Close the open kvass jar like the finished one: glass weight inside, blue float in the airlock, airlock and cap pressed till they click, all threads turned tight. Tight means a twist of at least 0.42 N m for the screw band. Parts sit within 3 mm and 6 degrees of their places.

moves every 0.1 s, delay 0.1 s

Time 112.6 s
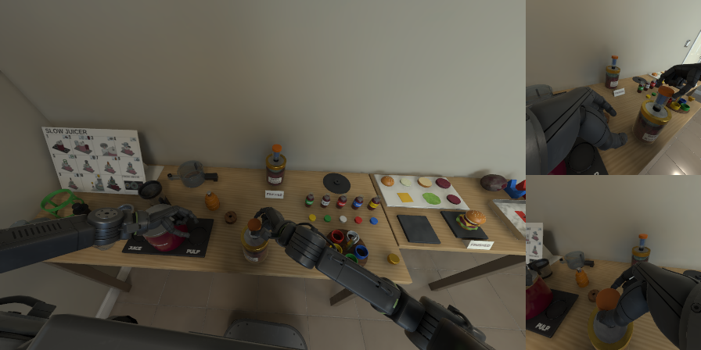C549 R496631316434574509514500599030t513510605i513566605m505538553r491535547l482535543e586616252 L447632314571567477470499405020t512483604i513438606m505463562r492466555l482467550e375559253

Rt500498500m500498506r500499505l501498504
Rm500499506l500499503
Rt500501500m500500505r500500502l501499505
R501495498r500500502
R502491498l501499502
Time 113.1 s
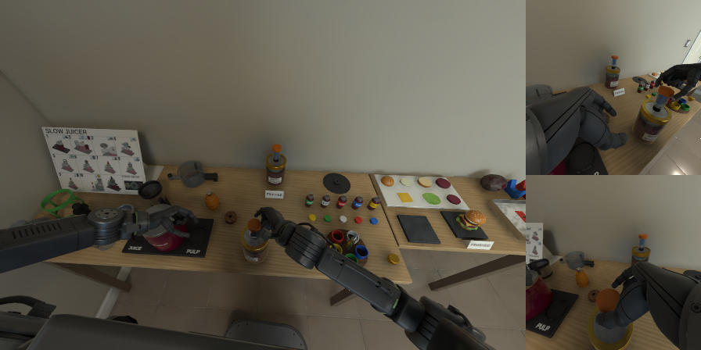C549 R496630316433574509514500599032t513508605i513570605m505536562r492534553l482533549e586616252 L447632314571567477470499405020t512483604i513438606m505463562r492466555l482467550e375559253

R502488498r500500502l500500501
R502488498r500500502l500500501
R501491498
R501495499
Rr500500501
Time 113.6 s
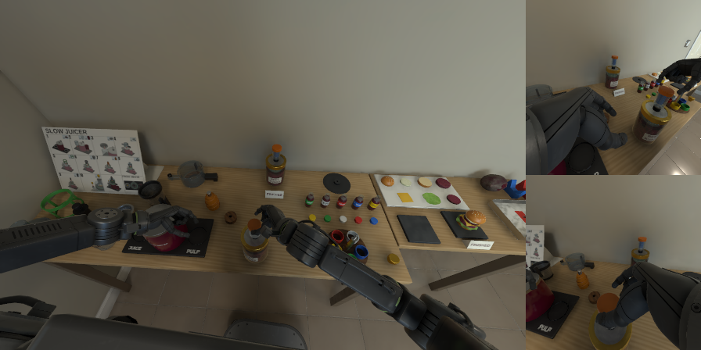C549 R496627315434574509514500599032t513508605i513570605m505536562r492534555l482533550e586615253 L447632314571567477470499405020t512483604i513438606m505463562r492466555l482467550e375559253

Rt500502500i500497500
Rt500508500i500492500
Rt500511500i500488500
Rt500511500i500488500
Rt500510500i500495500
